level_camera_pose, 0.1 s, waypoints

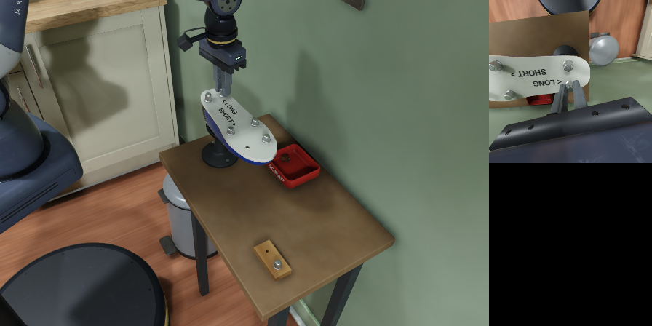R -35 557 809, 1 100 0, -67 1 74, 14. Camera 752, 2 71 71, 100 -3 0
R491639452501600500433501574014

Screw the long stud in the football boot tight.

R491639453501600500495500600000
